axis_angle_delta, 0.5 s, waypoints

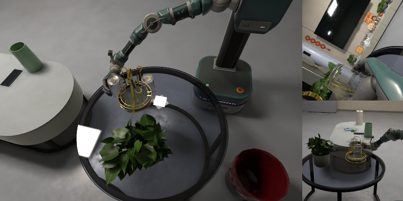R 496 -603 112, 61 77 18, 79 -62 -1, 73, tips 17 0 124, 21 88 125, 4 88 126, -13 88 122, -28 90 109. Camera 971 -235 808, -51 -20 -83, -26 96 -7

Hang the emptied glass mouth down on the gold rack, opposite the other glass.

position: 0.0 0.0 -0.1; rotation: -0.04 0.90 0.44 0.1; gripper: 9.1; thumb: -0.2 -0.7 0.0; index: 0.0 1.1 0.0; middle: 0.0 1.1 0.0; ring: 0.0 1.2 0.0; little: 0.0 0.9 -0.4
